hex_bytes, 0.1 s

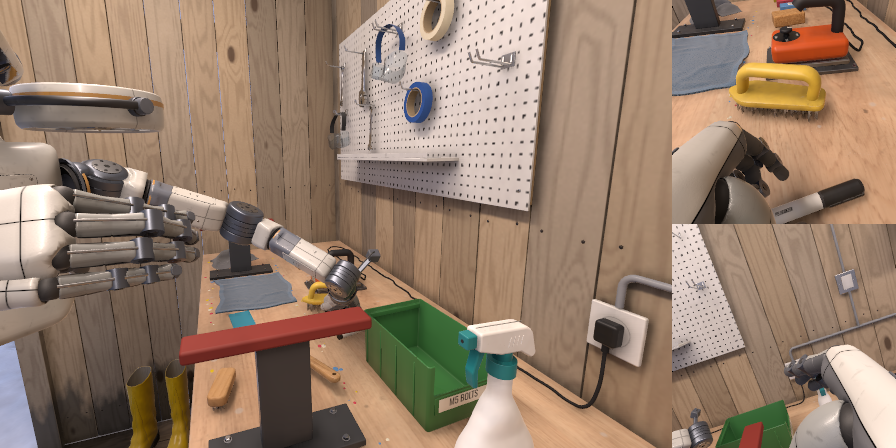R -185 76 295, 28 41 87, 93 -35 -14, 96, tips 15 -12 123, 21 106 124, 4 106 125, -13 107 122, -28 104 102. L 41 417 834, 41 87 28, 57 -1 -82, 26, tips 15 -17 124, 15 -74 125, 6 -43 74, -9 -40 66, -21 -39 59. Camera 1342, 0 20 98, 100 2 0

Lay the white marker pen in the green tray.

8008008008008008000008008008008008008008008008008008008008008008007F580C818800800800B99800800800800800800800800800800800800800800800
